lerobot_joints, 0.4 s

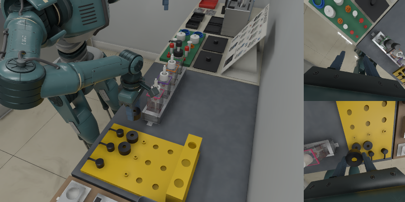R joints 91 53 -111 125 -101 74 -108, 352 -195 165, 0 0 -100, 3 -100 0, 46. L joints 108 109 -91 135 -83 106 -126, 239 419 316, 1 1 -100, 47 -89 0, 56. Torso joints 470. Base. Camera 629 -689 740, -28 68 -68, 92 39 0
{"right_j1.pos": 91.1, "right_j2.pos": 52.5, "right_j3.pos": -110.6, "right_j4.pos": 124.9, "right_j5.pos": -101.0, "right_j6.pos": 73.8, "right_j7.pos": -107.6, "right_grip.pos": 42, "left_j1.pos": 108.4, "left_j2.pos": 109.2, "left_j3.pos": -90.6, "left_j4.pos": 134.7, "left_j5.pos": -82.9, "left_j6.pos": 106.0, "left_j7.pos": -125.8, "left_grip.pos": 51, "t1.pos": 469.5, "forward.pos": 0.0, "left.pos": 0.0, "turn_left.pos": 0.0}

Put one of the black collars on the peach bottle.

{"right_j1.pos": 96.2, "right_j2.pos": 34.4, "right_j3.pos": -102.9, "right_j4.pos": 120.6, "right_j5.pos": -90.0, "right_j6.pos": 79.4, "right_j7.pos": -103.5, "right_grip.pos": 34, "left_j1.pos": 108.1, "left_j2.pos": 109.2, "left_j3.pos": -90.2, "left_j4.pos": 134.7, "left_j5.pos": -82.7, "left_j6.pos": 106.0, "left_j7.pos": -125.8, "left_grip.pos": 51, "t1.pos": 468.7, "forward.pos": 0.0, "left.pos": 0.0, "turn_left.pos": 0.0}
